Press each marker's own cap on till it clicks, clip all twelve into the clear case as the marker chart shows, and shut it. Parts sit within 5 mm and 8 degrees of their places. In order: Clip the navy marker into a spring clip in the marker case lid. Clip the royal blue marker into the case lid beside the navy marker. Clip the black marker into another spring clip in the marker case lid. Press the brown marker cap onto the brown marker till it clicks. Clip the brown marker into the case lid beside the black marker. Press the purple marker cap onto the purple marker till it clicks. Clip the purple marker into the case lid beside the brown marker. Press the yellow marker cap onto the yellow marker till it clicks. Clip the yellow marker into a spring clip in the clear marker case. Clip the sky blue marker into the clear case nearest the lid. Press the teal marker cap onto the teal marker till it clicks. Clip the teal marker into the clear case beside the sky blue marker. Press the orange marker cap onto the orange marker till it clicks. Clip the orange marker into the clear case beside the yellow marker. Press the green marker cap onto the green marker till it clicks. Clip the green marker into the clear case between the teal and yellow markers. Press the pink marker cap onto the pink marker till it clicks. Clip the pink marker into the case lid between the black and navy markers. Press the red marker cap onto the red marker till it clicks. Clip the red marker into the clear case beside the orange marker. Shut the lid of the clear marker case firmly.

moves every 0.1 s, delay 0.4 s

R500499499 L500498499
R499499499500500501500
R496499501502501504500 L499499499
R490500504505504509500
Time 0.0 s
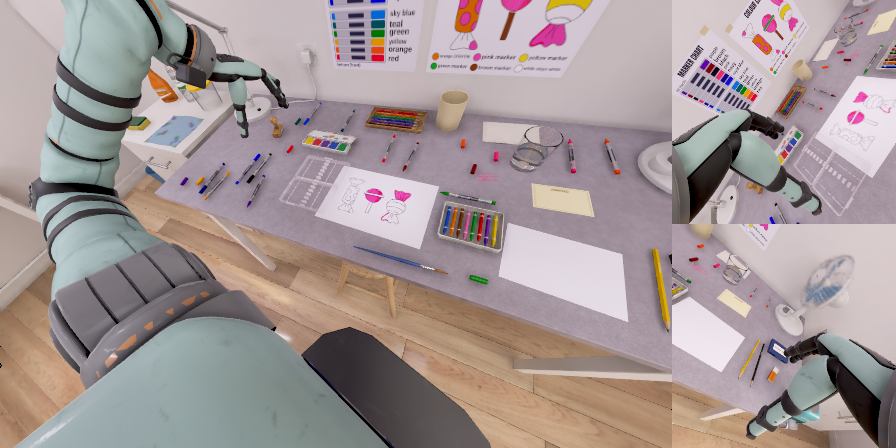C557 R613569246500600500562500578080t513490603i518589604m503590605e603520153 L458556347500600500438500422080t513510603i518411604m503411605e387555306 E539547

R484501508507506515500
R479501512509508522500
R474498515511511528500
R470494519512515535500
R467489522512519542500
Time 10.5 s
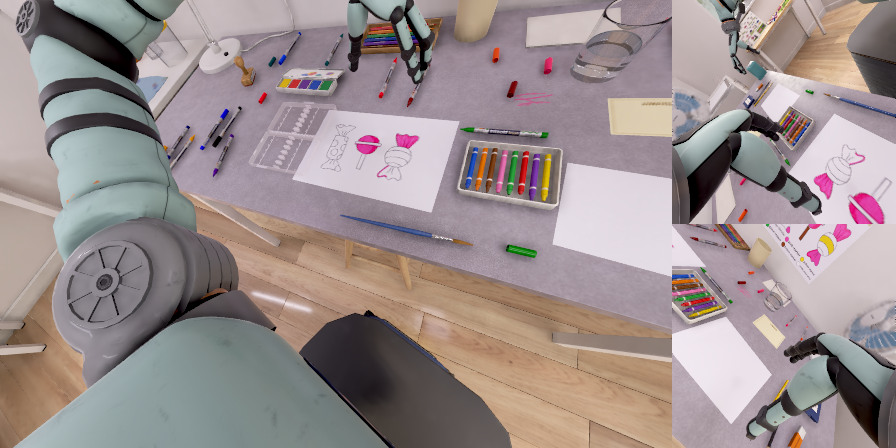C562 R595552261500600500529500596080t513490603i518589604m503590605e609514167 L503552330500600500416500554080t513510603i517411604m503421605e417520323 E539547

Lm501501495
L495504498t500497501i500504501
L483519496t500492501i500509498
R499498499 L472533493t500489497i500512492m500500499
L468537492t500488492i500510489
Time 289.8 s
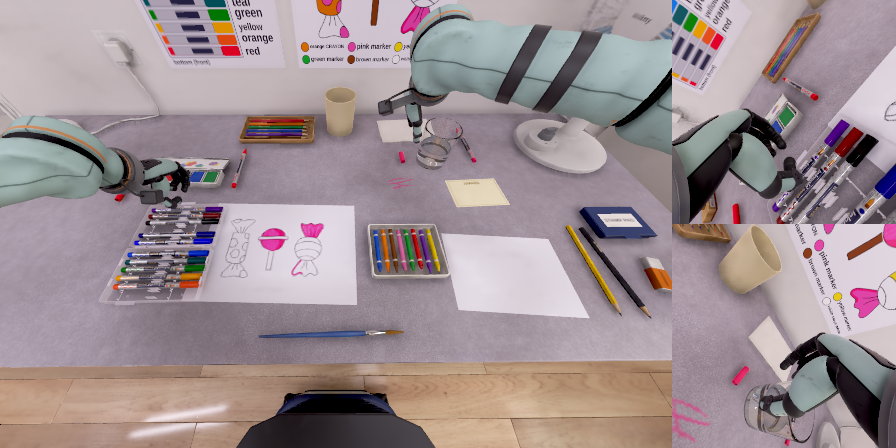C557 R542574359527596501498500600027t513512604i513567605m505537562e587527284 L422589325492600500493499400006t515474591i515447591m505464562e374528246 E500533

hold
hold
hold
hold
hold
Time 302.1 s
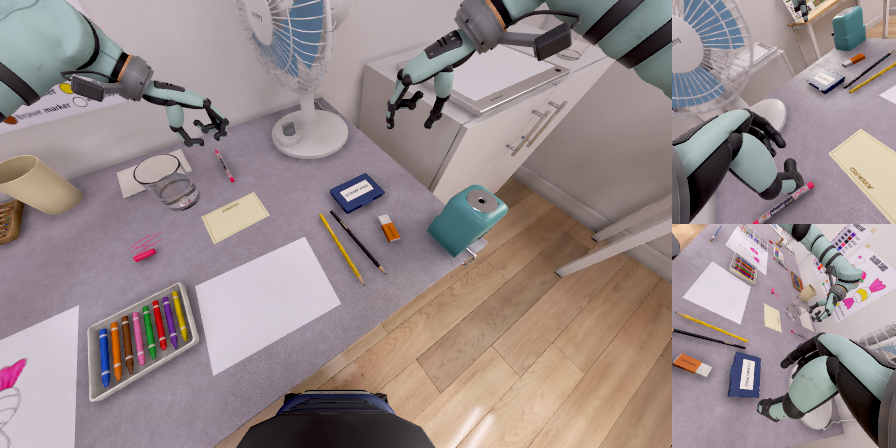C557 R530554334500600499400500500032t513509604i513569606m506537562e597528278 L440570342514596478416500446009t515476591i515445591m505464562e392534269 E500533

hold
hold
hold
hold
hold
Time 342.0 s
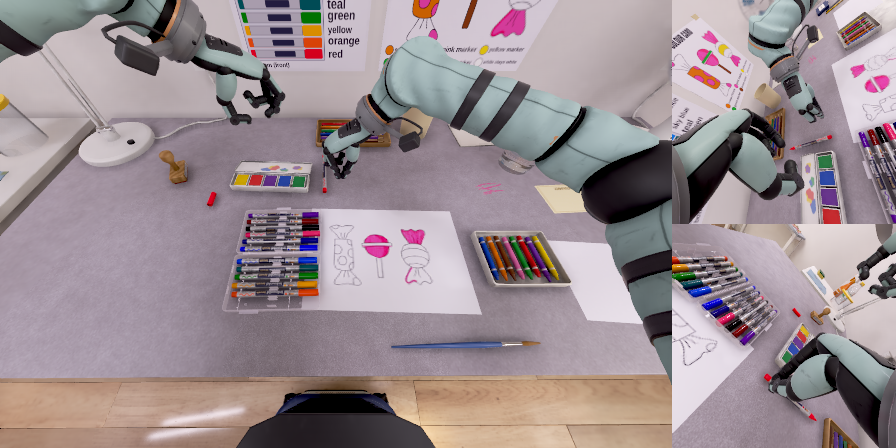C557 R502582334499600500400499500000t513533605i515541605m505537558e581543289 L469553334501600500414500450011t514477590i514444592m506463562e396523274 E500533

Rt500504499i500501500
Rm500500502
Rt501506498i501498499m500500501
Rt500504499i500499500
Rt500503499i500501500
Rt500503499m500500501
R501498500t501505498i501498499m501500500
R501499515500498500500t500502499i500501500m500500501
R501500532500496499500t500496499i499508501m500500501
R501500526500497499500t500490499i498515501m500500502
R501499510t500490500i498518502m500500502
Ri499510499
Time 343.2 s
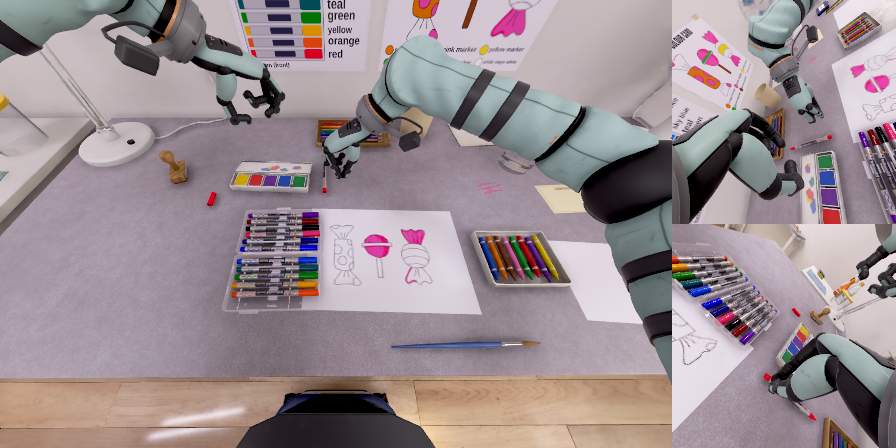C557 R502582336499600500400499500000t512533605i515541605m505537560e581543289 L469553334501600500414500450011t514477590i514444592m506463562e396524274 E500533

R501497498501500500500t500497500
hold
Ri499500500
B502502500
B508510500
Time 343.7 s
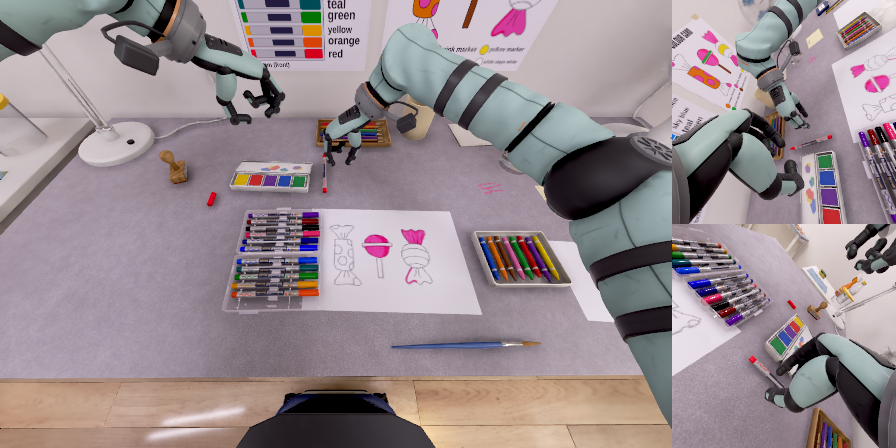C557 R502583345500600500400500496011t512523604i513556606m505537562e571544291 L470553334501600500414500450011t514477590i514444592m506463562e396523274 E500533

B516520499
Rt500501501 B520525499
B517520500
hold
hold
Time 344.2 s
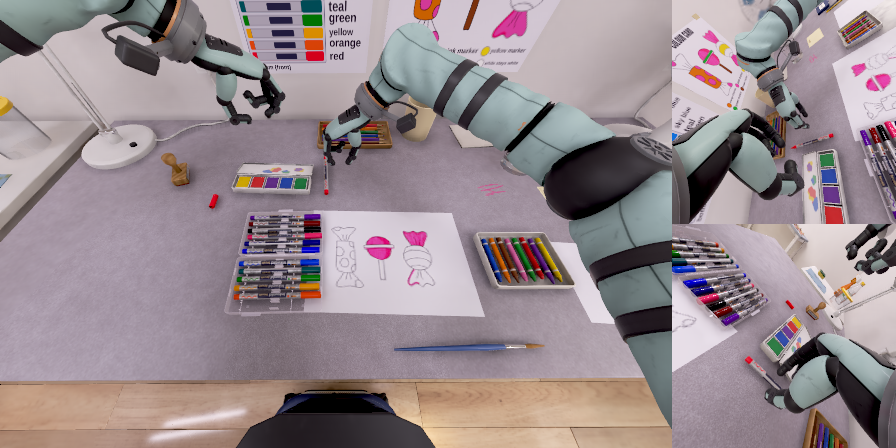C557 R502582345500600501400500496011t512523604i513556606m505537562e571544292 L469552334500600500414500450011t514477590i514444592m506463562e396524275 E500533

hold
hold
hold
hold
hold
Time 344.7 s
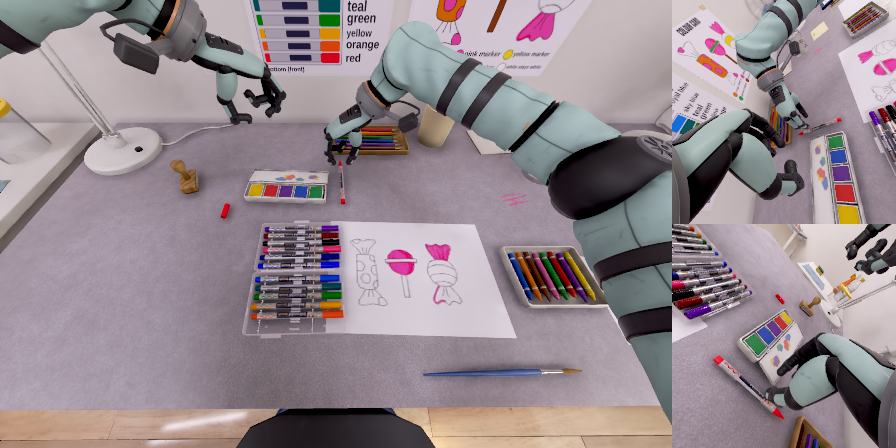C557 R503582344500600500400500496010t512524605i513556606m505537562e572544291 L470552333500600500414500450011t514477590i514444592m506463562e396523274 E500533

hold
hold
hold
R500514499
R500527500
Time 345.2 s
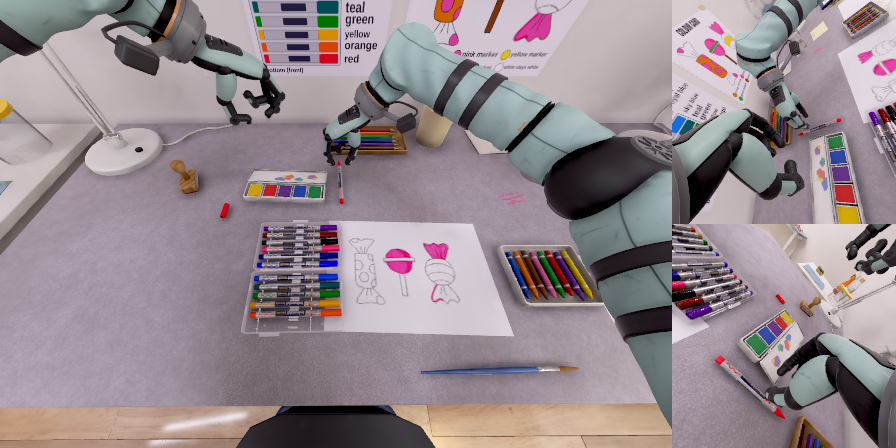C557 R502583344500600500400500496010t512524605i513556606m505537562e572544291 L470553334501600499414500450011t514477590i514444592m506463562e397523274 E500533

R500526500
R500518498
R501511498
R500506498
hold
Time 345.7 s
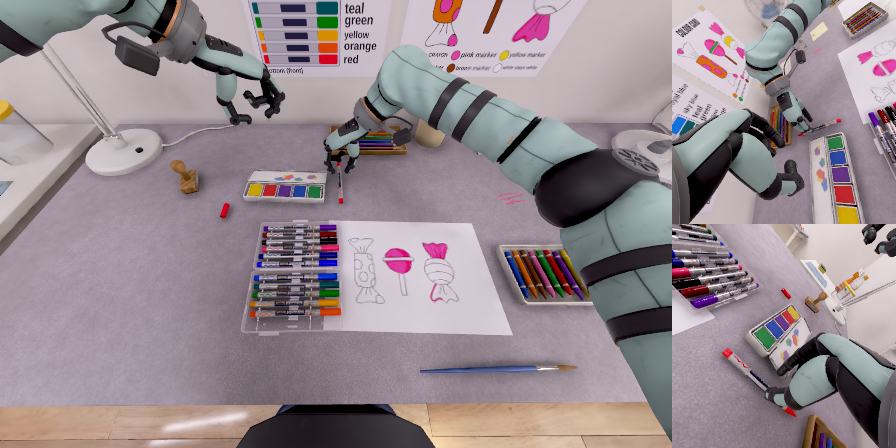C557 R502590345500600500400500496010t512524605i513556606m505537562e571548291 L470553334501600499414500450011t514477590i514444592m506463562e396523274 E500533

hold
Rt500504500i500497500
Rt501506500i501495500
Ri501494500
Rt500506500i501493500
Rt500506500i501492500
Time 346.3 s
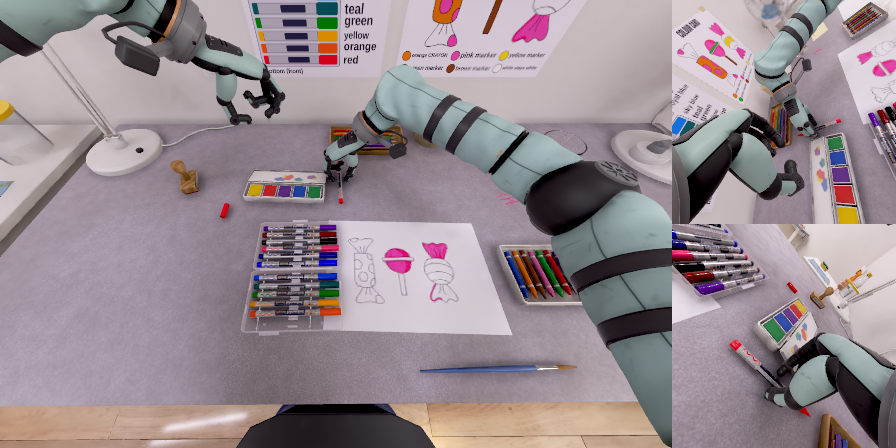C557 R502595345500600500400500496010t512524605i512556606m505537562e571551291 L469553334501600500414500450011t514477590i514444592m506463562e396524274 E500533

Ri501491499
hold
R502497499t500505498i501491497m500500499
R502492499m500500497
R501483498i501494498
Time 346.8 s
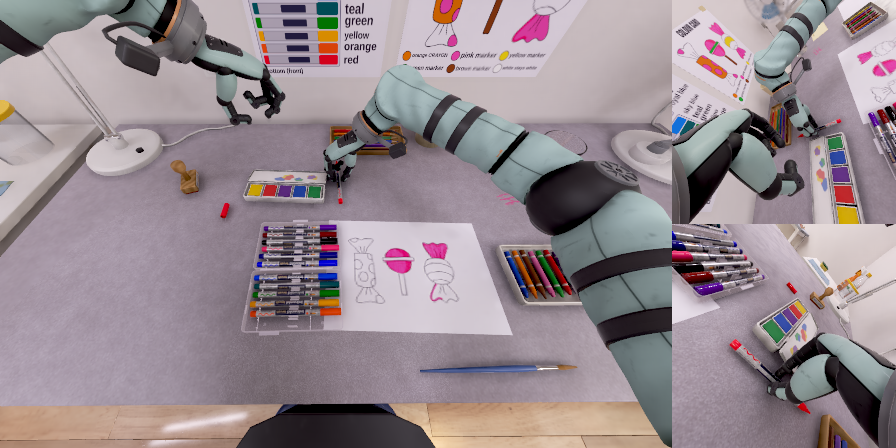C557 R502595345500600500400500496001t513531605i513552607m505537562e571551291 L470553334501600500414500450011t514477590i514444592m506463562e396524275 E500533

R502475495m500500497
R512473481500502500500
R520476468500504500500e540487490
R516485475e528491492
hold
